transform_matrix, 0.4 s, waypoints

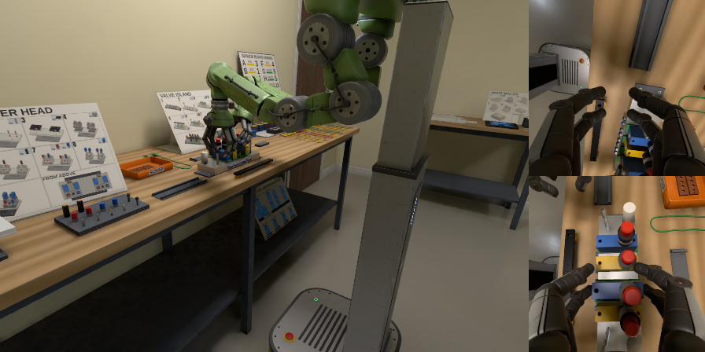R 536 -5 102, -1 50 -86, 100 0 -1, 55, tips 18 -39 147, 18 31 146, -18 44 147, -18 -43 147. L 450 173 108, 1 -1 -100, 99 15 0, 32, tips 18 24 146, 18 -24 146, -18 -24 147, -18 24 146. Base. Camera -240 965 397, 50 -80 -34, -84 -55 4
right matrix: 0.001 1.000 -0.007 0.536 0.865 0.002 0.503 -0.005 0.503 -0.007 -0.865 0.102; gripper: 0.055; thumb: 0.018 -0.039 0.147; index: 0.018 0.031 0.146; middle: -0.018 0.044 0.147; ring: -0.018 -0.043 0.147
left matrix: -0.153 0.988 0.005 0.450 0.988 0.153 -0.008 0.173 -0.008 0.004 -1.000 0.108; gripper: 0.032; thumb: 0.018 0.024 0.146; index: 0.018 -0.024 0.146; middle: -0.018 -0.024 0.147; ring: -0.018 0.024 0.146
base: 0.000 0.000 0.000

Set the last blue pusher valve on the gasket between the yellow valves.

right matrix: 0.005 1.000 0.001 0.537 0.866 -0.005 0.499 -0.005 0.499 -0.001 -0.866 0.102; gripper: 0.054; thumb: 0.018 -0.040 0.147; index: 0.018 0.032 0.146; middle: -0.018 0.032 0.146; ring: -0.018 -0.032 0.146
left matrix: 0.004 1.000 0.001 0.444 1.000 -0.004 -0.001 0.181 -0.001 0.001 -1.000 0.104; thumb: 0.018 0.023 0.147
base: 0.000 0.000 0.001
